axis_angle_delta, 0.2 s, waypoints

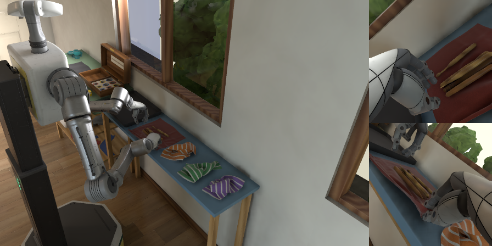R 480 -179 25, 36 23 -91, 76 49 42, 0, tips 17 44 135, 26 55 136, 8 53 136, -11 47 60. L 520 22 68, 2 0 -100, -100 -1 -2, 26, tips 15 -30 134, 26 -72 135, 7 -72 136, -11 -43 71. Base. Camera -284 -1373 1137, 52 65 -56, 79 -61 3

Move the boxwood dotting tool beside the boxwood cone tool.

right position: -0.1 0.0 0.0; thumb: 0.2 1.4 -0.4; index: -0.2 -0.8 -0.3; middle: -0.1 -0.7 -0.4; ring: 0.0 0.0 0.0
left position: 1.1 -1.1 0.3; rotation: -0.02 0.30 0.95 1.1; gripper: 2.6; thumb: 0.0 0.0 0.0; middle: 0.0 0.0 0.1; ring: 0.0 0.0 0.0
